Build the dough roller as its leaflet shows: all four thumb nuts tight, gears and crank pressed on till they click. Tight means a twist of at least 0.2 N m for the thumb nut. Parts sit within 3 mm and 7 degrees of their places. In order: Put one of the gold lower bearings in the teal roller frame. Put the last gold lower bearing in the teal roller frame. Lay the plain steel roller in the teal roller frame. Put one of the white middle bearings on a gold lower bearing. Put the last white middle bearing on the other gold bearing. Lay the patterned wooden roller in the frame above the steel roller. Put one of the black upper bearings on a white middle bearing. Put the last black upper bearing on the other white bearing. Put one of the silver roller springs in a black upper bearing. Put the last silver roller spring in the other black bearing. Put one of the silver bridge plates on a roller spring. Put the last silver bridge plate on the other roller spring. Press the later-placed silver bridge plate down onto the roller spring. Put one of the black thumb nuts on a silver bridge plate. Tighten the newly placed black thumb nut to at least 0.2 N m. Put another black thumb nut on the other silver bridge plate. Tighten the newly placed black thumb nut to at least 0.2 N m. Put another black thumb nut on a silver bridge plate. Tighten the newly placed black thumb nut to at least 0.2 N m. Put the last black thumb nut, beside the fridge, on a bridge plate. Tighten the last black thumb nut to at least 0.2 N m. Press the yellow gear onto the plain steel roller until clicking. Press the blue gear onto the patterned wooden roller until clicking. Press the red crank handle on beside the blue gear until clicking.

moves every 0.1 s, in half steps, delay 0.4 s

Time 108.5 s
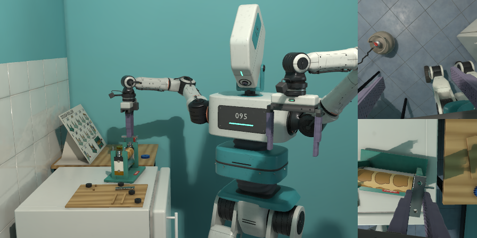C511 R443611715500600499518501598021e514553739 L587583531500600500418500557128e658516555

R500510500501502501500
R500510500
R500510500
R499510499
R499510499
R500510500
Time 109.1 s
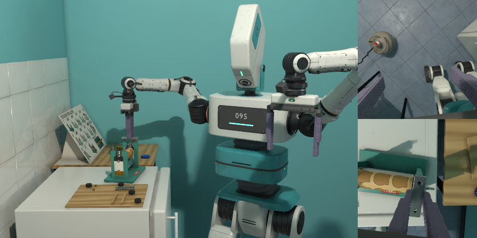C511 R443613715499600500519500598021e514553739 L587583531500600500418500557128e658516555

R500510500
R500510500
hold
R500502500
hold
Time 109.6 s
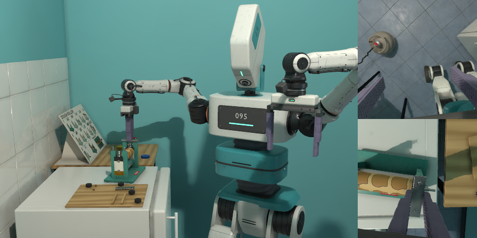C511 R443616715499600500519500598021e514554740 L587583531500600500418500557128e658516555

hold
R500500500500500500514
R500500500500500500509
hold
hold
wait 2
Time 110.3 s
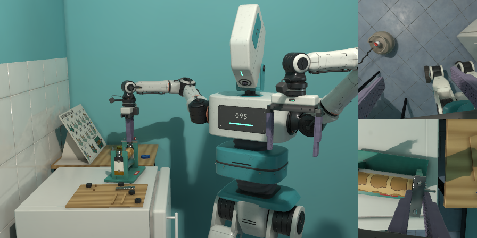C511 R443617715499600500519500598029e514554740 L587583531500600500418500557128e658516555

R500474494
R502448482500498500508
R504454445501494499500e476486492
R504474404500488497500e458492490
R503488385499486499500e447496487
R505494381500486500500
R506496380500486500500
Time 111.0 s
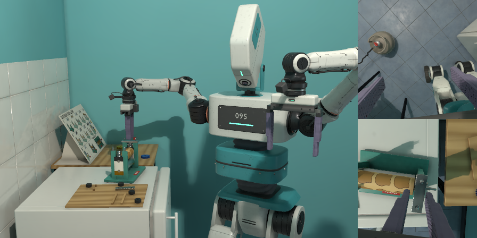C511 R443610711499600500518500598031e512552739 L587583531500600500418500557128e658516555

R506498377499486499500
R505498378497486500500
R505500381497486500500e406524451
R504512384499486499500
R504532390499488499500
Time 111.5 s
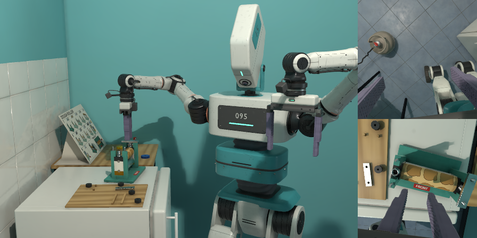C511 R445607679500600501505499600038e493550732 L587583531500600500418500557128e658516555

R503566415497492500500
R501596448499494501500
R501612477
R500612494
R499590501
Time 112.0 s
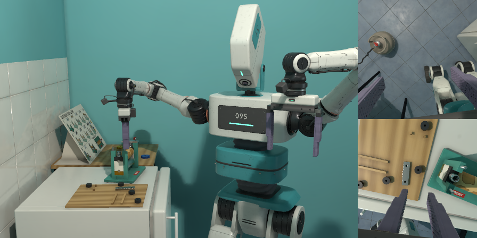C511 R446612648501600501493499600038e469559717 L587583531500600500418500557128e658516555

R499564501
R499536501
hold
R500502500
hold
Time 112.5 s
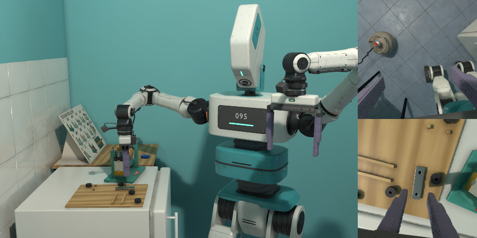C511 R446640643500600501491499600038e467561714 L587583531500600500418500557128e658516555

hold
hold
R500518503
R499536501500498500500
R499544501
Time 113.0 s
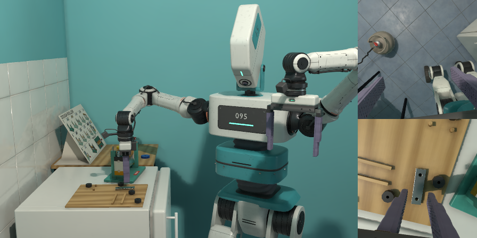C511 R447643643500600500491500600038e467561714 L587583531500600500418500557128e658516555

R500538500
R500522500
hold
hold
R500500500499500501462
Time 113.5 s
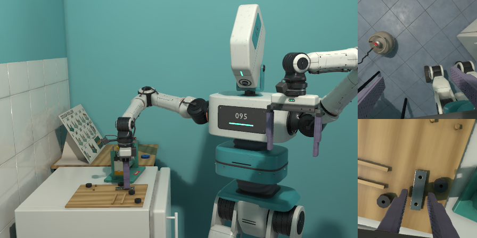C511 R446650644500600501490500599038e466562713 L587583531500600500418500557128e658516555

hold
hold
hold
hold
hold
